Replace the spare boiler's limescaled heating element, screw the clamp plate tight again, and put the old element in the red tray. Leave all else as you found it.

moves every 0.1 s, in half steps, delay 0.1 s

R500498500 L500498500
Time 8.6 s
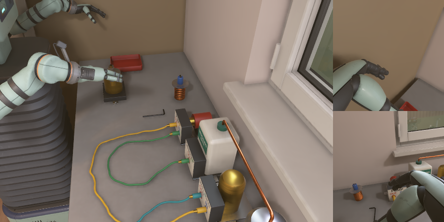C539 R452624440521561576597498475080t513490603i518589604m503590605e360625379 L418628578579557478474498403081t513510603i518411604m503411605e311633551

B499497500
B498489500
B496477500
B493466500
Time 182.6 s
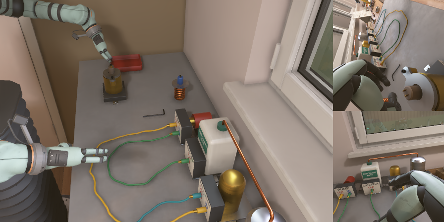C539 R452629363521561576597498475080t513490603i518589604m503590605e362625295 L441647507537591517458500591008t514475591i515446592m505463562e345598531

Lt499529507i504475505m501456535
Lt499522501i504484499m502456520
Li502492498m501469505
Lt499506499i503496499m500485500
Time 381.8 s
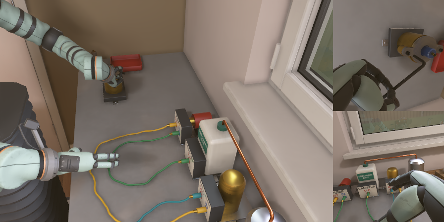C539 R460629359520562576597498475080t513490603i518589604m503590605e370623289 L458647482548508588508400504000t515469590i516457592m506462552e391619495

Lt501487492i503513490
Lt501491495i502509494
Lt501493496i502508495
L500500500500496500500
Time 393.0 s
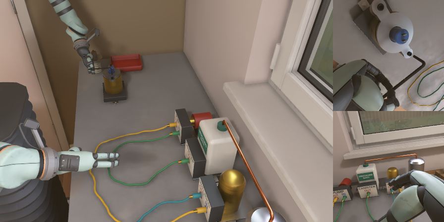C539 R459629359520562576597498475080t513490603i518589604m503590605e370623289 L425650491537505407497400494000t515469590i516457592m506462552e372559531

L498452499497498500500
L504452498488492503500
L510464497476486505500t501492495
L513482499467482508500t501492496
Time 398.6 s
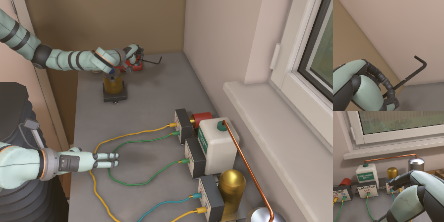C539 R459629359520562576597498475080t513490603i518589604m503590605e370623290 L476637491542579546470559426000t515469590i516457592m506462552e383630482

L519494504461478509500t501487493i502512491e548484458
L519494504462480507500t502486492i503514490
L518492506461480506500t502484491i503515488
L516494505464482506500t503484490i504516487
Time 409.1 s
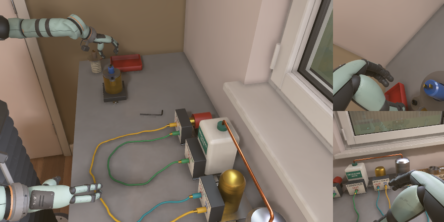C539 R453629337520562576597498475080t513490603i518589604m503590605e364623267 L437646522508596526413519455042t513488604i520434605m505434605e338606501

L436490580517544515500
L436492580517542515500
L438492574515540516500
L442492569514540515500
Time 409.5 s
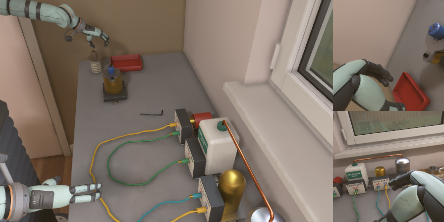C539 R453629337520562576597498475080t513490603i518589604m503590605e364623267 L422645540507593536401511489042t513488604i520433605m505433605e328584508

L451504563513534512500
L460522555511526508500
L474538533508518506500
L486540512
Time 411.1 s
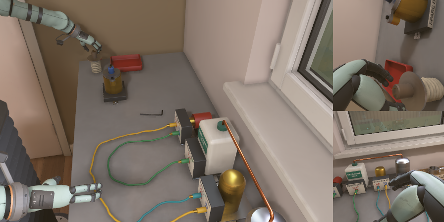C539 R453629337520562576597498475080t513490603i518589604m503590605e364623267 L411662556508589544402500519042t513488604i520433605m505433605e330588508

hold
hold
Lt500499500i500501500m500501500
Lt500495500i500505500m500505500
hold
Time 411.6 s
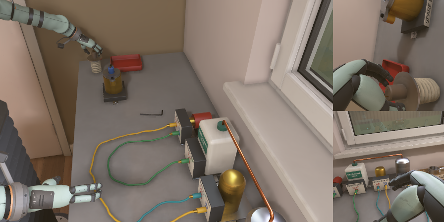C539 R453629337520562576597498475080t513490603i518589604m503590605e364623267 L411664556508589544402500519042t513488604i520433605m505433605e331591507

Lt500495500i500505500m500505500
Lt500496500i500504500m500505500
Lt500496500i500504500m500505500
Lt500496500i500504500m500505500
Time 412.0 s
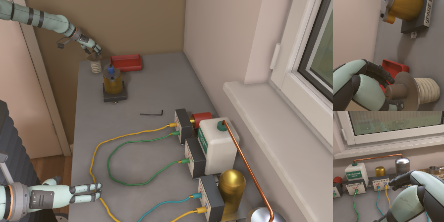C539 R453629337520562576597498475080t513490603i518589604m503590605e364623267 L411664556508589544402500519030t513483604i520440605m505440605e331591507

Lt500496500i500504500m500505500
Lt500496500i500504500m500499500
Lt500501500i500504500m500499500
Lt500499500i500499500m500502500
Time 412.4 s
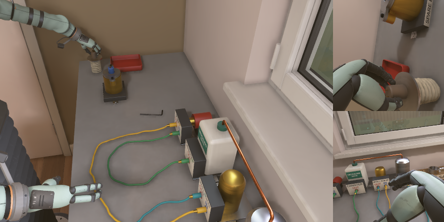C539 R453629337520562576597498475080t513490603i518589604m503590605e364623267 L411664556508589544402500519023t513479605i520444605m505444605e331591507

Lt500493498i500502499m500505498
Lt501490498i499504499m500506498
hold
L498496499t501491498i499505499
Lt500490498
Lm500506499
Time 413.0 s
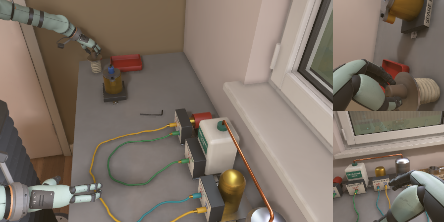C539 R453629337520562576597498475080t513490603i518589604m503590605e364623267 L411664556508589544402500519021t513478604i520445605m505444605e331591507

Lm500506498
L498482499t501490497
L501464498t501489497
L512444501500498500500t501488496i499506498m499507497
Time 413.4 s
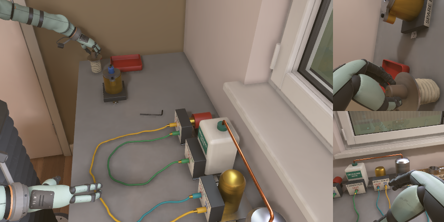C539 R453629337520562576597498475080t513490603i518589604m503590605e364623267 L411664556508589544402500519020t513478604i520445605m506445605e330590507

L524430505500494500500t501486496
L547434510500490500500
L571452518500484500500
L585464523500482500500
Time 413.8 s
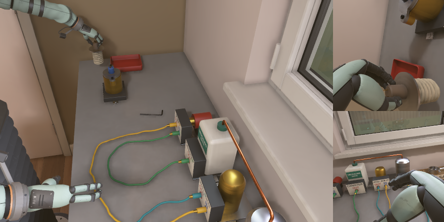C539 R453628337521562576597498475080t513490603i518589604m503590605e364623267 L416651557506589544401500514020t513477604i519445605m505445605e334581510

L589468523500482500500
L579482521501482498500
L563500516501486498500
L538514508503492500500
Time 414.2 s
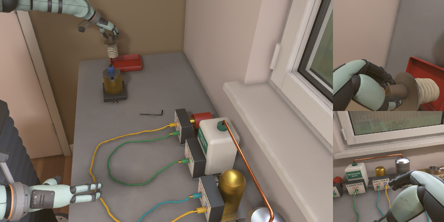C539 R453629338520562576597498475080t513490603i518589604m503590605e364623268 L435647563500590544400500501020t513477604i519445605m505445605e351586509

L516524502
L503518500
L498506499
hold
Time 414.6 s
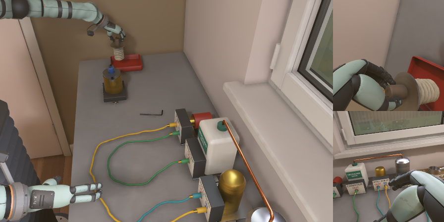C539 R453629337520562576597498475080t513490603i518589604m503590605e364623267 L440651565498589545400500497020t513477604i519445605m505445605e360591506

hold
hold
Lt500487496
L498494496
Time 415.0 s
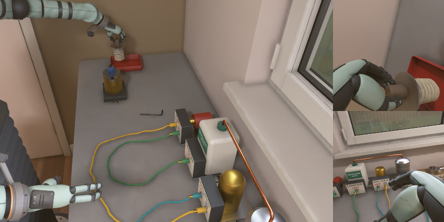C539 R453629337520562576597498475080t513490603i518589604m503590605e364623267 L440652565498589545400500497020t513477604i519445605m505445605e360591506

L499494494
hold
hold
L500510500496498505500
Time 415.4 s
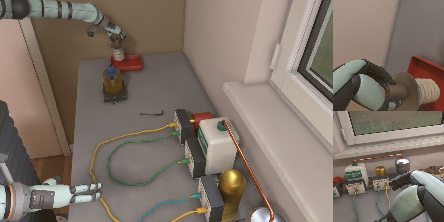C539 R453629337520562576597498475080t513490603i518589604m503590605e364623267 L440652564498589545400500497020t513477604i519445605m505445605e360591506

L502528501494498508500
L501534498
L500530497499500502500
L498522496
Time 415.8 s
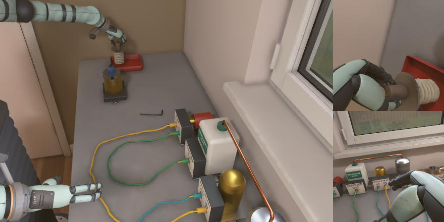C539 R453629337520562576597498475080t513490603i518589604m503590605e364623267 L440657565495590542400496497020t513477604i519445605m505445605e366594503

L498512496
L498508499
L498506499
L500502497
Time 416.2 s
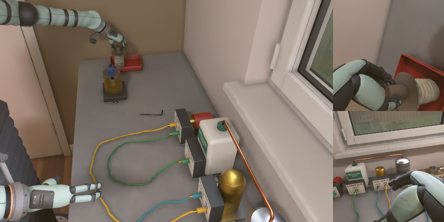C539 R453628337521562576597498475080t513490603i518589604m503590605e364623267 L440662565495591542400496497020t513477604i519445605m505445605e369596501

hold
hold
Lt499487497
L497496498t499490497i500505499m500505498
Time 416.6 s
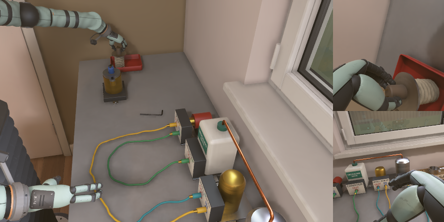C539 R453629337520562576597498475080t513490603i518589604m503590605e364623267 L441663565495591542400496497020t513477604i519445605m505445605e369597501

Lt500497499i500502499m500502499
Lt501500500i500499500m500499500
Lt501501500i500498500
Lt501501500i500498500m500498500
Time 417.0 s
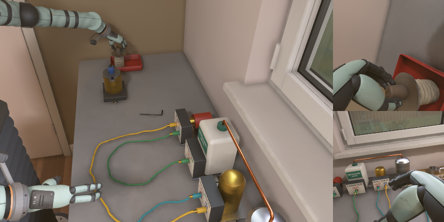C539 R453629337520562576597498475080t513490603i518589604m503590605e364623267 L440663565495591542400496497021t512478604i520445605m505445605e369597501

Lt500502500i500497500m500497500
Lt500503500i500497500m500496500
Lt500503500
hold
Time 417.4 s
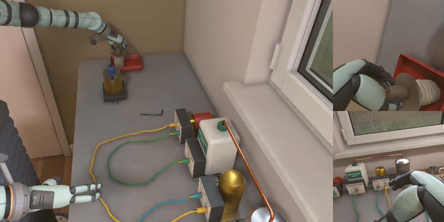C539 R453629337520562576597498475080t513490603i518589604m503590605e364623267 L440663565495591542400496497028t513481604i520442605m505441605e369597501

hold
L500492497t500503499i500497500m500497500
L498472499t500509499i500491500m500492500
L497450498t500516499i500486500m500487500
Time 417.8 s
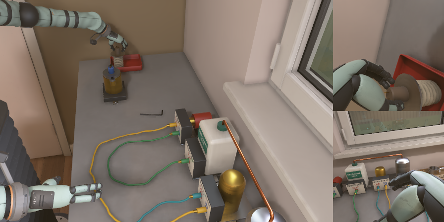C539 R453629337520562576597498475080t513490603i518589604m503590605e364623267 L441663565495591542400496497033t513484604i520440605m505439605e369597501

L491428488t500515500i500488500m500488500
L482416477t500506500i500492500e434442536
L466424455t500500501
L448440435
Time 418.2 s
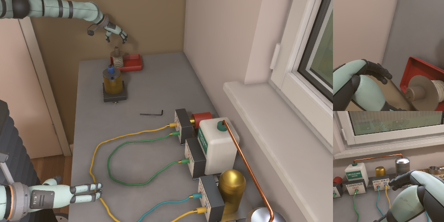C539 R453629337520562576597498475080t513490603i518589604m503590605e364623267 L439649563495590543400496496061t513499604i520426605m505425605e359588507

L442452427
L446458428t500499500
R500498497 L457466441497502500500
L469474458
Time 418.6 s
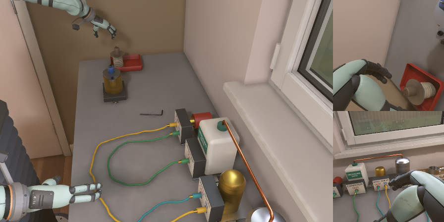C539 R453629337520562576597498475080t513490603i518589604m503590605e364623268 L429639551495590543400496496061t513498605i520424605m505424605e341572512

L482486477
L494494491
hold
hold
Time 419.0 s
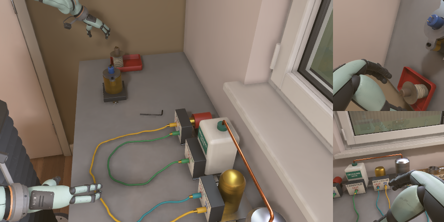C539 R453629337520562576597498475080t513490603i518589604m503590605e364623267 L424636543495590542400496497060t513497604i520424605m505424605e337566511

hold
hold
hold
L498496499
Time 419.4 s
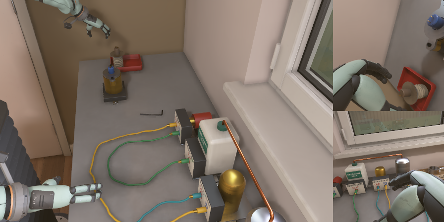C539 R453629337520562576597498475080t513490603i518589604m503590605e364623267 L424636543495591542400496497060t513497604i520424605m505424605e337566511

hold
hold
hold
hold
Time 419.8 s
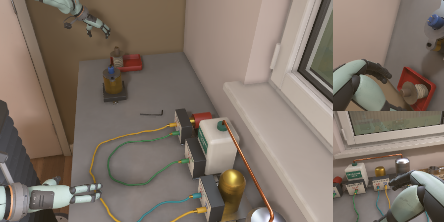C539 R453629337520562576597498475080t513490603i518589604m503590605e364623267 L424636543495591542400496497060t513497604i520424605m505424605e337566511

done
